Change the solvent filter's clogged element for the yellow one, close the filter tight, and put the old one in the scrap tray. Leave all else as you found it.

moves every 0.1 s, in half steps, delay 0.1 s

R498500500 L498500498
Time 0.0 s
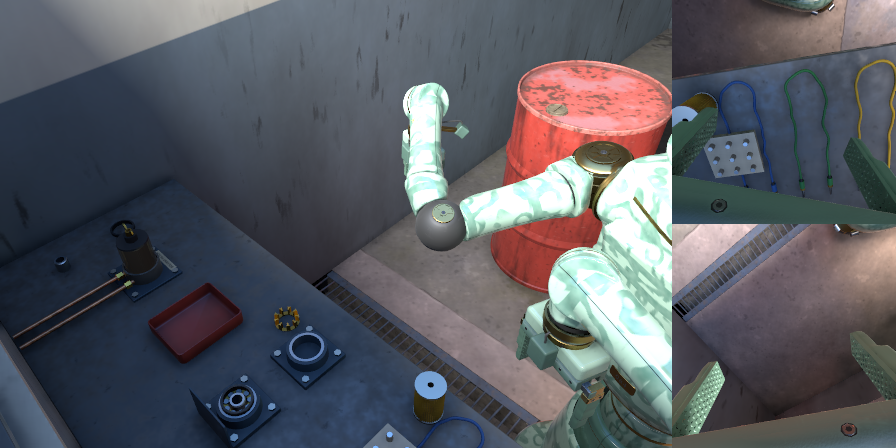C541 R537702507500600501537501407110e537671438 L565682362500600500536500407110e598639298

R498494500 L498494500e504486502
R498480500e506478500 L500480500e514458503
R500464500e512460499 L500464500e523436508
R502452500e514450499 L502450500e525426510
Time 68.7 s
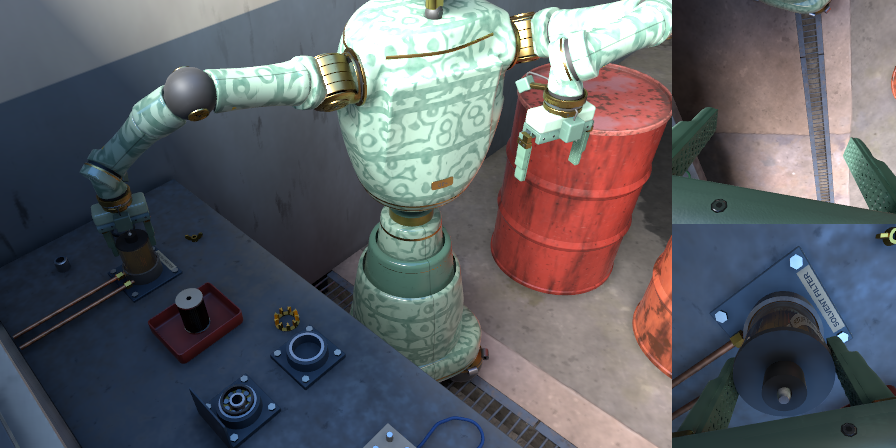C541 R372719484500600500593500537073e429619471 L589661463499600500593501536110e647609505

hold
R498504496500500500523
hold
hold
hold
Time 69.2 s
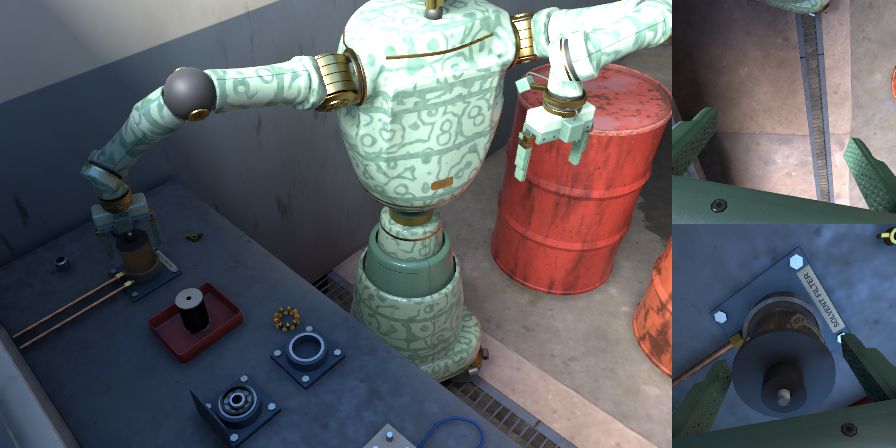C541 R372719484500600500593500537095e429620471 L589661463499600500593501536110e647609504

hold
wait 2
R498486496
R500470497
R500448497e503470511
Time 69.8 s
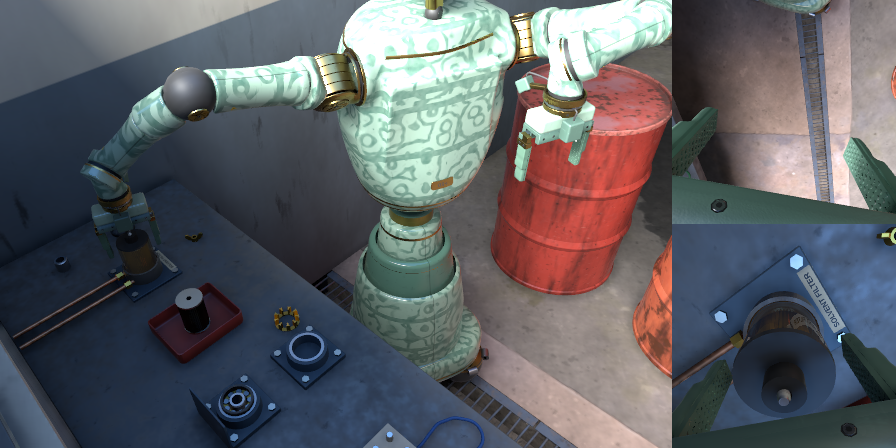C541 R372718484500600500593500537095e430619471 L589661463499600500593501535110e647609504

R503436500500500500467e507464510
R515444514500502500500
R531460531500504500500
R550480552501506499500
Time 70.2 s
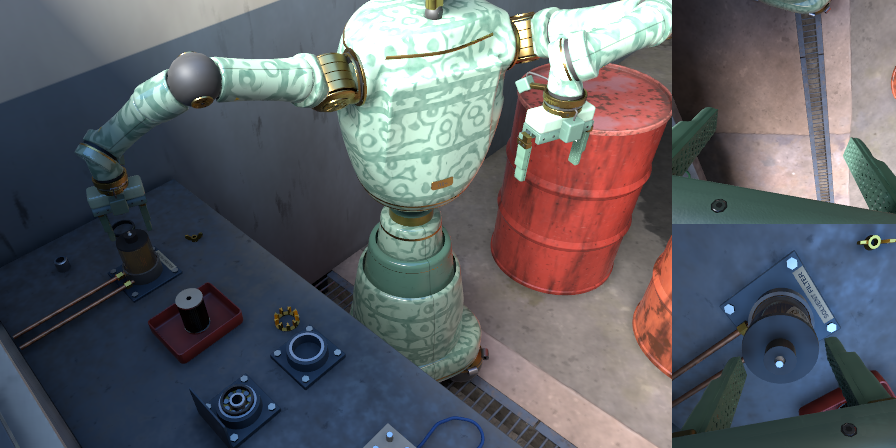C541 R373707486499600499593501537062e434611470 L589661463499600500593500536110e647609504

R562498569501508499500e503482508
R566514573501508499500
R563526567501508499500e484506515
R556550557501508499500e469524518
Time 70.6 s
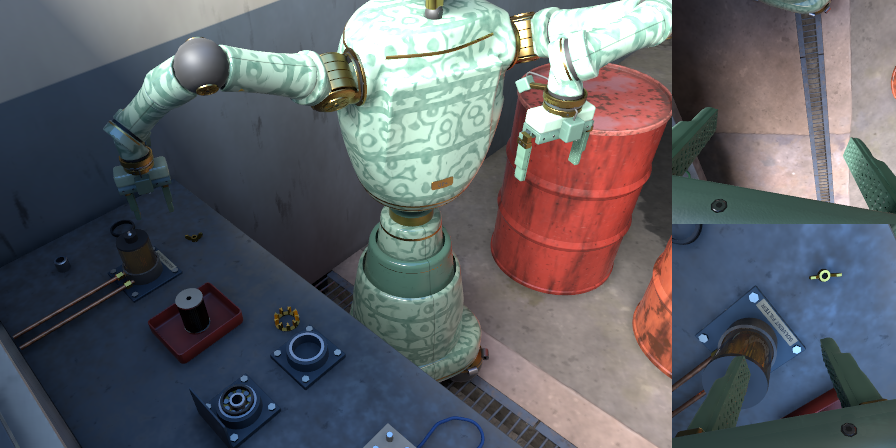C541 R385705500499600499595501532062e437606469 L589661463499600500593501536110e647609504

R543568548500510500500e456538527
R529582530500510500500e449544534
R518582516501508499500e449554534
R507564504e461552521
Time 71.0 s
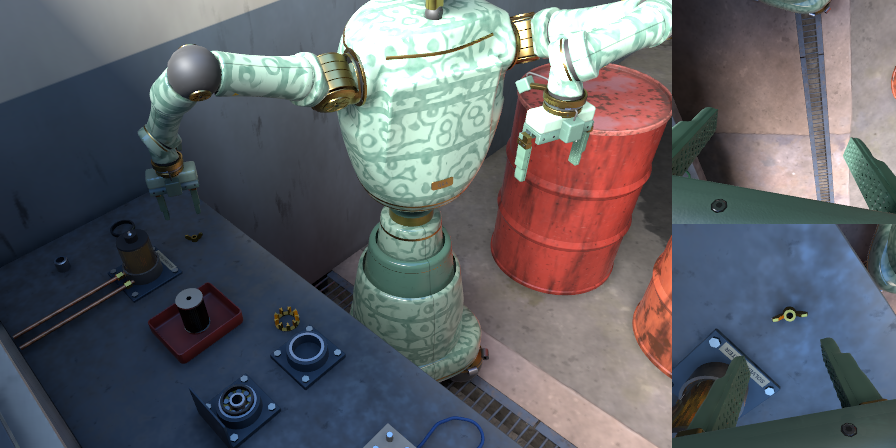C541 R395719511500600499597501526062e432611472 L589661463499600500593501535110e647609504

R501542499501502501500e476544508
R498518496501502501500
R500506497
hold
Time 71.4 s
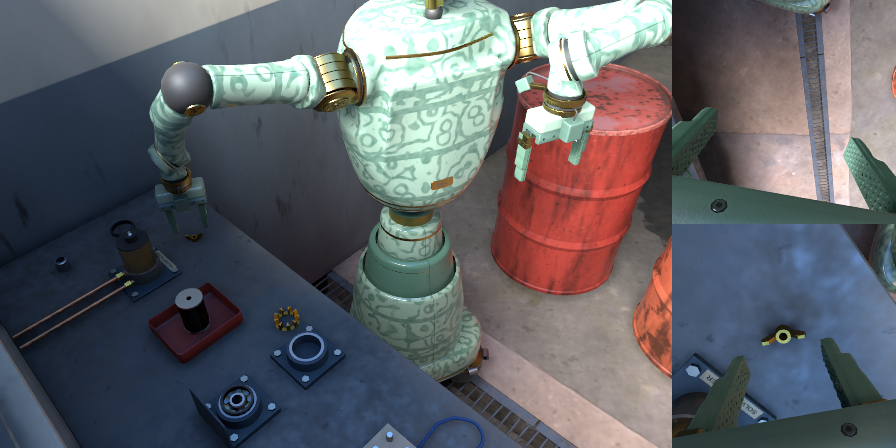C541 R396729512500600500597500523062e428618473 L589661463499600500593501536110e647609504

hold
R497506497500502500500
R497518500500504500500
R499534501500504500500
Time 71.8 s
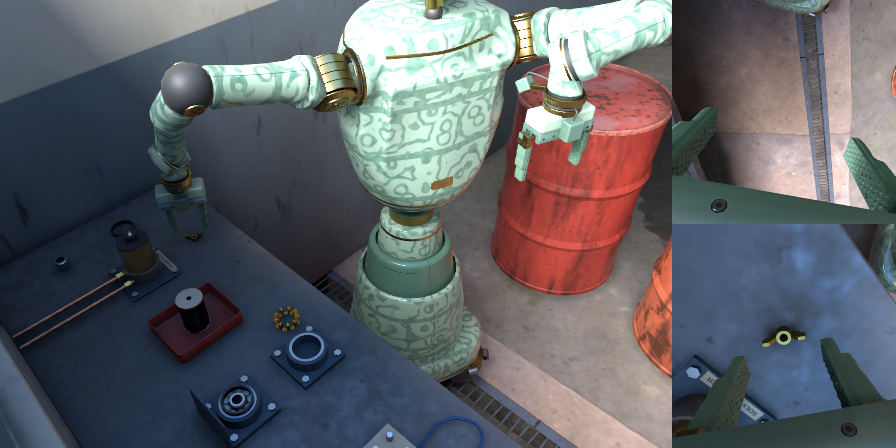C541 R396730512500600500597500523062e428619474 L589661463499600500593501536110e647609505

R499544501500504500500
R499538499
R500524497
R498512496
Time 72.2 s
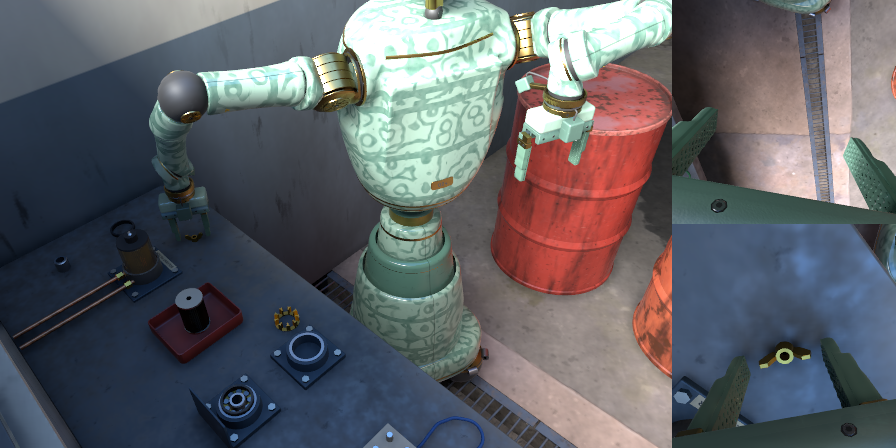C541 R396738513500600499598500520062e424624477 L589661463499600500593501535110e647609504

hold
hold
R500498497501500499460
R500498497501500499460
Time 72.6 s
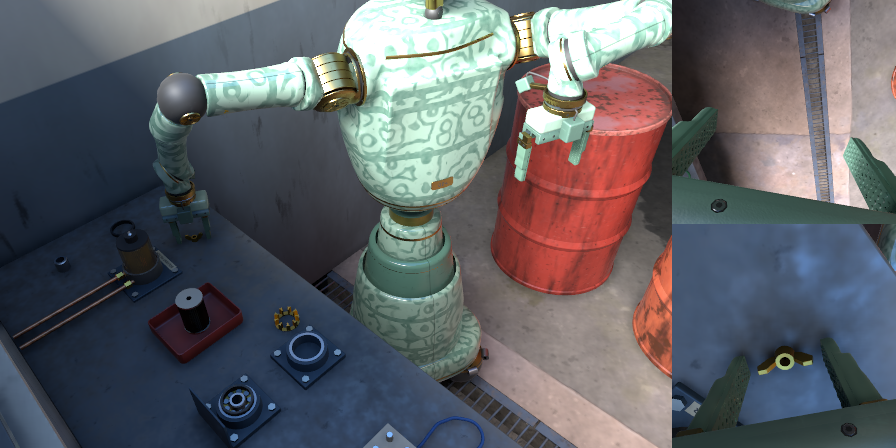C541 R396740513500600499598500520062e423625477 L589661463499600500593501536110e647609504

R498500496500500500460
R498500496500500500490
R500500497500500500490
R500500497500500500490
